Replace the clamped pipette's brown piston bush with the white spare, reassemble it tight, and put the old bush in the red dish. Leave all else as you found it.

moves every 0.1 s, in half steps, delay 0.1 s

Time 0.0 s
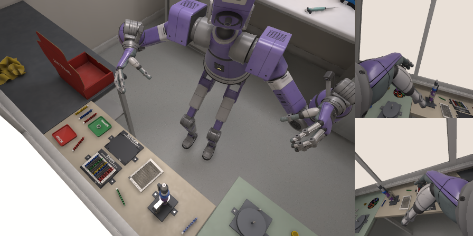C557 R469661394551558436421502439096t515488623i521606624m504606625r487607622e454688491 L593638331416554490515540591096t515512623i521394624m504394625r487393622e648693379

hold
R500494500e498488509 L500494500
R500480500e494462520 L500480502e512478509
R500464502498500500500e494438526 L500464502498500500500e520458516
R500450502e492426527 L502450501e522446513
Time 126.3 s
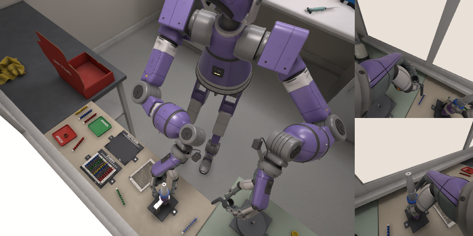C557 R500692298513578439402500480027t514518624i516575626m507544566r490541559e479673389 L549664284435575493489500599020t515471625i521436625m504435626r488440622e639660344

R493498496500408500500m500500506r500499505e403466559
R491498495501406499500m500501504e415452545
R493500493501404499500m500501503r500500502e428438527
R491496492500416497500e448434505 Lt502490497i499507498m501503499
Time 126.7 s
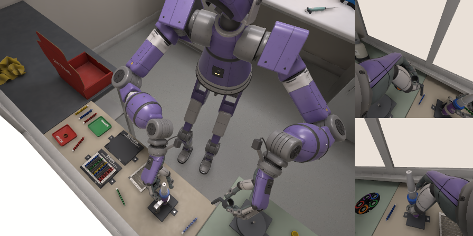C557 R500693298548579461437501423027t515518624i516575626m507544573r490540565e458667401 L549664284435575493489500599020t515471625i521436625m504435626r488440622e639660344

R491496492500430497500
R492496491499434499500r500500501
R494494489499438499500
R496496489499438499500
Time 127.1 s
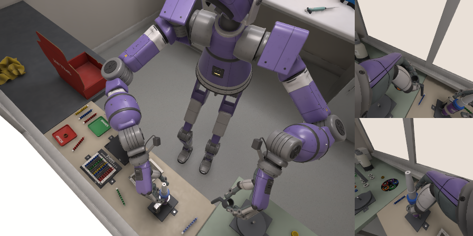C557 R499692298562578494488501401027t515518624i516575626m507544574r490540566e452654397 L549664284435575492489500599020t515471624i521436625m505435625r488440622e639660344

R501496490499436499500t500503500i499497499
R504498493499438499500t500505500i499494499
R504498496499446499500
R503498497500466500500t500504500i500496500
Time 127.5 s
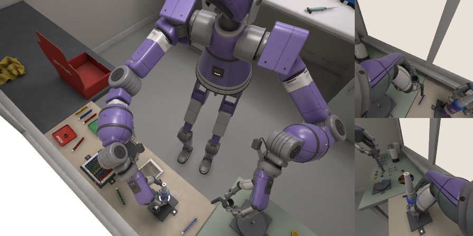C557 R499692297560578520532500405021t515522624i515571625m507544574r490540566e464651383 L549664284435575492489500599020t515471624i521436625m505435625r488440622e639660344

R500500500499484501500t500504500i500501500
Rt501502500i501498500
Rt501507499i502492499m500500498r500501498
Rt501512497i502485497m500500497r500500497
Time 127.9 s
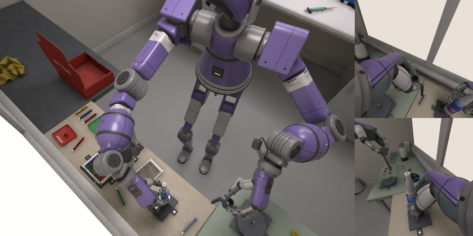C557 R499692297558578524538500408018t516524624i516571625m507544573r490540565e468649380 L549664284435575492489500599020t515471624i521436625m505435625r488440622e639660344

Rt501513497i502484496m500500497r500500497
R500500500500504500500t501514497i502483496m500500497r500500497
R499500501501520501500m500500497r500500497
R497502503501538501500t501515496m500500497r500500497
R496502507500554500500i501485496m500500497r500500497
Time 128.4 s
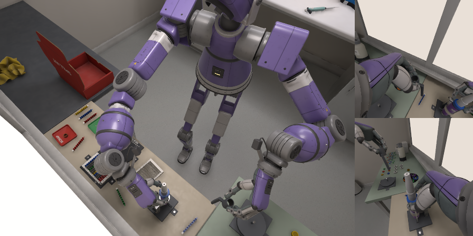C557 R499692297559578519529501404018t515524624i516569625m507544569r490540561e462652386 L549664284435575493489500599020t515471624i521436625m505435625r488440622e639660344

R498502509500564500500e434506575
R501502511499568499500m500500497r500501497e447504566
R502502510500564497500e472514550
R503502508501564499500m500500497e490528536
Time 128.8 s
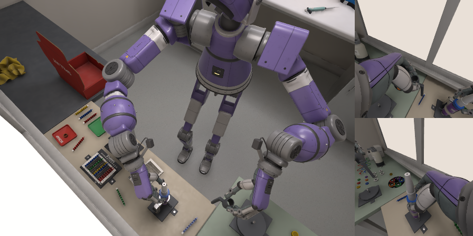C557 R499692298562579494490500400017t515524624i515569625m507544566r490541558e452653397 L549664284435575492489500599020t515471624i521436625m505435625r488440622e639660344

R503504508500568500500m500501498r500501499
R505504507500574500500
R505502507500576500500
R506502505500580500500
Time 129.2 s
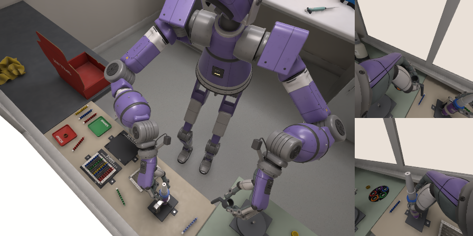C557 R500692298552578465445500417017t515525624i515570625m507545563r490542556e453661402 L549665284435575493489500599020t515471624i521436625m505435625r488440622e639660344

R506502505500584500500e575544460
R507502504501584501500e585530447 Lt503490498m500503499
R509502502501584501500e595520437
R509502502501584501500e602510435
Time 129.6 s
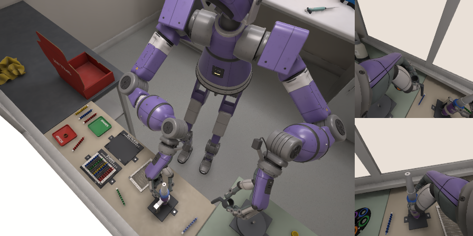C557 R500692298525577442408500461018t515525624i515570625m507545563r490542556e467671396 L549664284435575492489500599020t516471624i521436625m505436625r488440622e639660344

R507502501501584501500e609498434
R508500499503584500500
R508500499503572500500 Lt500490497m500502499
R507500498501556501500t502512498i502488497r500501500e593484464
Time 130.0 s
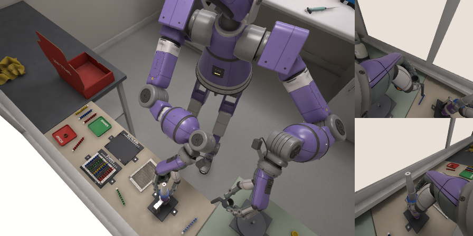C557 R500692298488577438402501519018t514524624i515569625m507545563r490542556e489671383 L549665284435575492489500599020t517471625i521436625m505436625r488440622e639660344

R503500500501534501500t501504499i501495499e568494483
R501502501t501500500i500501500r500499500
R499500502500486500500t500499500r500499500e478508510
R494502500500460500500t500498500i500502500e429514523
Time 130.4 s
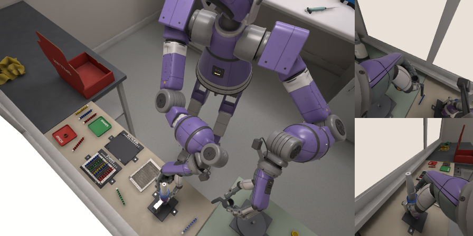C557 R500692298472578444411500545020t514523624i515570625m507545563r490543556e503669378 L549664284435575492489500599020t516471624i521436625m504436625r488440622e639660344

R490502502500434500500t500498500i500502500
R490502502500418500500t500497500i500503500e380518560
R490502502500408500500e374506570
R490500499500404500500m500499503r500499502e380490573
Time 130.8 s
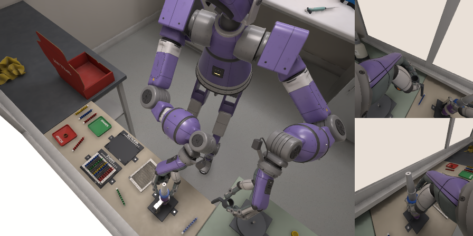C557 R500692298502578437400500496024t514520624i515574625m507545563r490542556e478673390 L549664284435575493489500599020t516471624i521436625m504436625r488440622e639660344

R491500498501404499500i500501500m500499507r500499505e392478568
R493498496501408499500m500498507r500499505e404464557
R493498493500406500500m499500506r500499506e416450544
R493498493500406500500m499500504r500500505e431436524 Lt499490498
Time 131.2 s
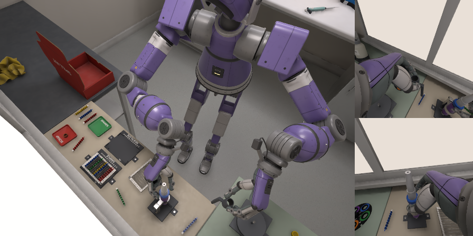C557 R500693298541578454425500434025t514519624i515575625m507543570r490541561e458666401 L549665284435575493489500599020t516471624i521436625m504436625r488440622e639660344

R493496493500418497500m500500503r500500504
R491494492500430497500
R494496492499438499500
R495496490499440499500m500500501
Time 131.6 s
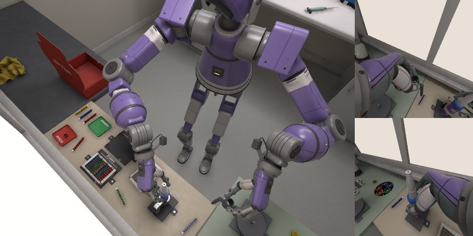C557 R499693298560579484473501404025t514519624i515575625m506543573r490540566e451654400 L549664284435575492489500599020t514471625i521436625m504436625r488440622e639660344

R496496489499438499500
R501496490499436499500t500502500i500497500 Lt502490498
R504498493499438499500t500504500i500495500
R505498494500444500500i500495500
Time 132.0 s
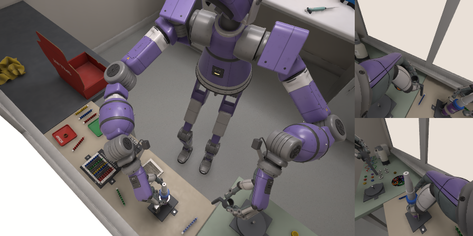C557 R499692297562578508511501401025t514519624i515575625m506543574r490540566e457653391 L549664284435575492489500599020t515471625i521436625m504436625r488440622e639660344

R503498497500464500500t500504500i500495500
R500500500499488501500t500503500
R496502502499516501500i501496499
R496502504501538501500t501508499i501490498m500500498r500500498
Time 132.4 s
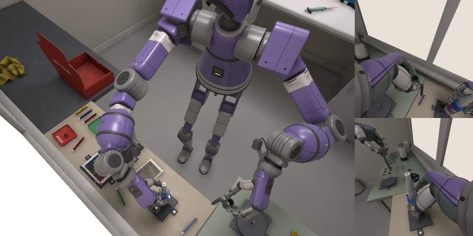C557 R500692297558578524537500407019t514522624i515570626m506543574r490540566e467649380 L549665284435575493489500599020t515471625i521436625m504436625r488440622e639660344

R496504507501554501500t502515496i502485496m500500497r500500497
R496502507500564500500m500500497r500500497e432504574
R499502510499566499500t502516496i502484496m500500497r500500497e443494564
R501502511499564499500t501516497m500500497r500500497e468510549
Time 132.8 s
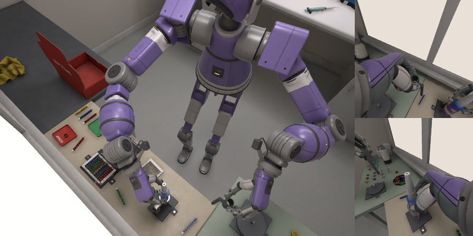C557 R499692297562578502503501400017t515524624i515569625m506543571r490540563e455653394 L549664284435575493489500599020t515471625i521436625m504436625r488440622e639660344

R504502511500564500500t501515497m500500497r500500497e488530538
R503502508500566500500t501514497m500500497r500500497
R505502507500572500500
R505502507500576500500m500500497r500501497
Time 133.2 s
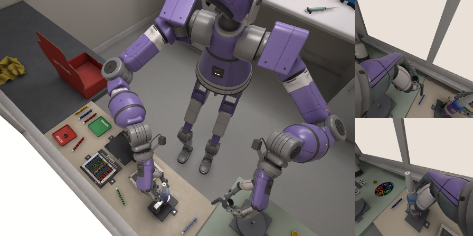C557 R500692298557578474457501410017t515525624i516570626m507543568r490540559e451658402 L549665284435575493489500599020t515471625i521436625m504436625r488440622e639660344

R505500507500582500500
R506500505499584501500e573546463
R507500504499584501500m500501498r500501499e583534448
R509500502500582500500e593524440
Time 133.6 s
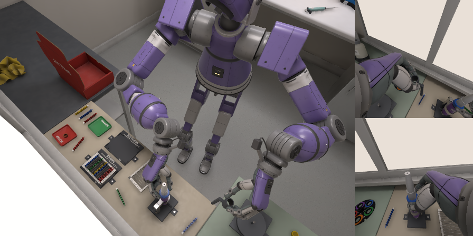C557 R500692298534578447415501447017t515525624i515570626m507543565r490541557e462669399 L549664284435575492489500599020t515471625i521436625m504436625r488440622e639660344

R509500502501584501500e604514434
R509500502501586501500e611500432
R508502499501584501500e614486435
R508500499501570501500
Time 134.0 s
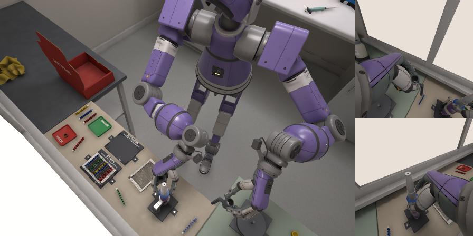C557 R500692298498577437400501504018t515524624i515569625m507544563r490542556e483672386 L549664284435575492489500599020t515471625i521436625m504436625r488440622e639660344

R507498498501558501500t501513497i501487497m500501499r500501500e598486464 Lt502489497m500502500
R504500501500536500500t501506499i501494499m500501500e576498484
R503502503500516500500t501500500i501500500m500499500r500499500
R499500502500488500500t500499500i500501500m500499501r500499500e482508508
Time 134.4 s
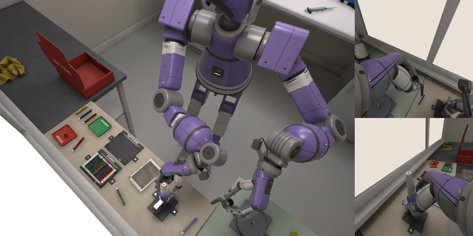C557 R500692298473578443410501544019t514524624i515569626m507545563r490543556e502669378 L549665284435575493489500599020t516471625i521435625m504435626r488440622e639660344

R494500500500462500500t500498500i500501500e430512521
R490502502500436500500t500498500i500501500
R490502502500418500500t500496500i500504500e380518560
R490504502501408501500m500499505r500499505e375508569
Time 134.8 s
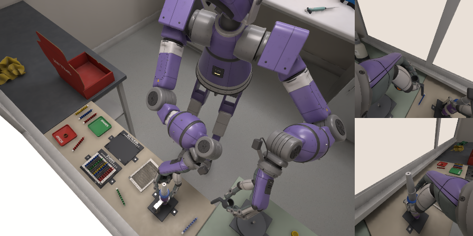C557 R500692298487578438402500522022t514521624i516571626m507544564r490542556e491672382 L549664284435575492489500599020t516471625i521435625m504435626r488440622e639660344

R490498499500406500500m500499507e383492570
R491500498501406499500t501499500m500499507r500499505e391480569
R493500496501404499500m500501505r500499505e400464562 Lt500490497
R493498493500404500500m500501504r500499505e414450547
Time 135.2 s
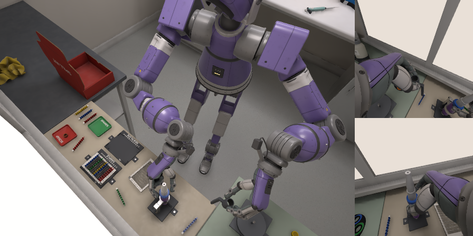C557 R500693298527578444410500457026t514518624i515575626m507543570r490541561e467671396 L549664284435575493489500599020t516471625i521435625m504435626r488440622e639660344

R493498493499406499500e429438526
R493496493500416497500
R493494493500432497500
R494496492499438499500
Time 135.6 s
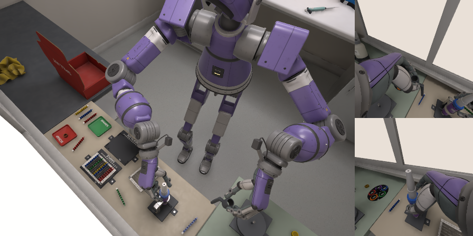C557 R500693298557579477461501408026t515518624i515575626m507544574r490540566e451656401 L549664284435575492489500599020t515471624i521435625m504435626r488440622e639660344

R494498489499438499500
R496496489499438499500
R501496490499436499500t500502500i500497500
R504498493499438499500t500505500i500494500
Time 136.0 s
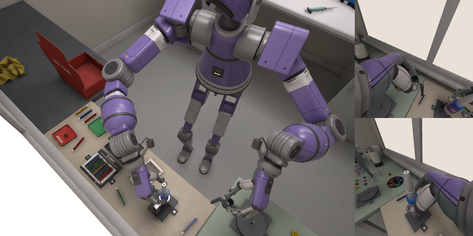C557 R499693298562578500499501400027t515518624i515575626m507544574r490540566e454653395 L549664284435575492489500599020t515471624i521435625m504435626r488440622e639660344

R504498496499444499500i500494500
R503498497500464500500t500505500i500495500
R500500500499484501500t500504500i500499499
R499500501499494501500t500502500i500495499
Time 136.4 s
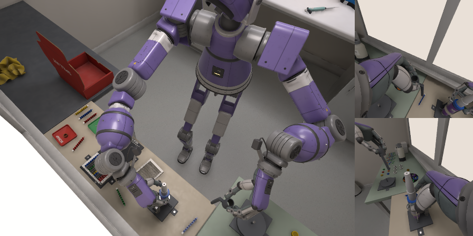C557 R500692297559577524537500407020t515522625i515570626m507544574r490540566e467649380 L549665284435575492489500599020t515471624i521435625m504435626r488440622e639660344

Rt500508498i501489497m500500498r500501498
Rt501513497i502482496m500500497r500500497
Rt501514496i503481495m500500497r500500497
R497500500500502500500m500500497r500500497
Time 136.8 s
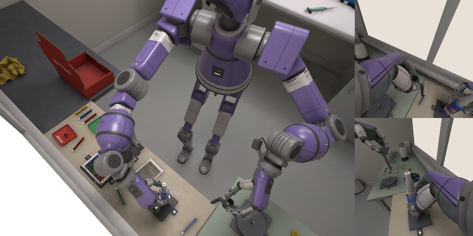C557 R500692297558578524539500408018t516524624i515570625m507544572r490540564e468649380 L549664284435575492489500599020t515471624i521435625m504435626r488440622e639660344

R496500502501518501500m500500497r500500497
R496500504501538501500m500500497r500500497 Lt502490498
R496502507500554500500t500515497m500500497r500500497
R496502507500562500500e432504574
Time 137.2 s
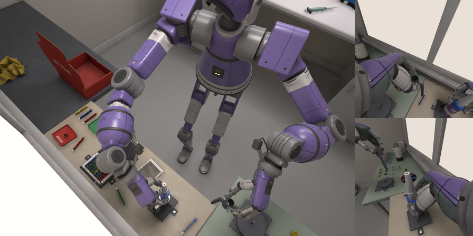C557 R499692297560578517526501403018t515524624i516569625m507544569r490540560e462652386 L549665284435575493489500599020t515471624i521435625m504435626r488440622e639660344

R498502509500564500500t501515497i501483496m500500497r500501498e443492562
R499502510499562499500e463506550
R501502511499562499500m500500497r500501498e484524542
R502502510500564500500e505540528
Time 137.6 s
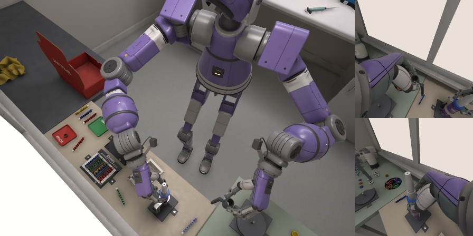C557 R499692298561578486477500403017t515525624i516569626m507544565r490541557e451654400 L549665284435575493489500599020t515471625i521435625m504435626r488440622e639660344

R503502508500572500500e521552516
R505504507500576500500t501512497i502483495m500501499r499502499e538558499
R505502507500580500500t501511497e553554483
R506500508499584499500i501484496e569550467
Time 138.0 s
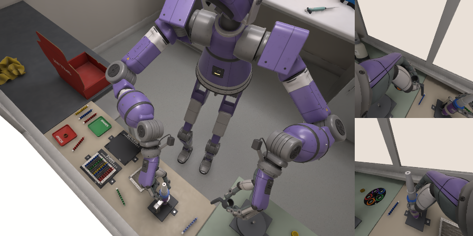C557 R500692298549578461437500422017t516525624i516570626m507544563r490542556e454662402 L549665284435575493489500599020t515471625i521435625m504435626r488440622e639660344

R508500507498584499500t500513497i501484496e581540454
R509502505500584500500t501515497i502483496e587524441
R509502505501584501500e594508433
R510500504501582501500e602498433
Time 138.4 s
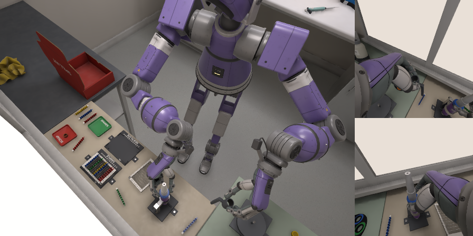C557 R500692298515577438402501478018t516524624i515569626m507545563r489543555e475671390 L549665284435575492489500599020t515471625i521435625m504435626r488440622e639660344

R510500501501584501500i502484495e608486432
R510500501502574501500t500514497i501486496e597474439
R510498498500560500500t500513497i501488497e605492462
R506500500500542500500t500506499i500494499e594510487
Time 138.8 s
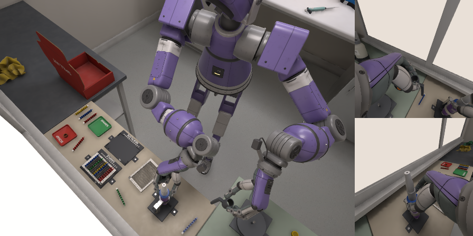C557 R500692298483578439404500528019t515523625i516568626m507545563r489543555e490668380 L549665284435575493489500599020t515471625i521435625m504435626r488440622e639660344

R505502504502522501500t502499500i501500500
R502500504502494501500t501498500i501500500
R496500502500466500500t501498500i501501500e450518523
R493502502500442500500t500498500i500501500
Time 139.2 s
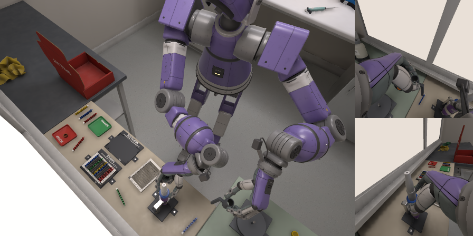C557 R500692298475578442408500540021t515522624i516571626m507545563r489543555e498671380 L549664284435575492489500599020t515471625i521435625m504435626r488440622e639660344

R490502502500422500500t500497500i500502500
R490502502501410499500t500496500i500505499m500499505r500498504
R490500499500408500500t500498500m500498507r500499505e381500571
R490500496500408500500i499502500m500498508r501499505e386482565
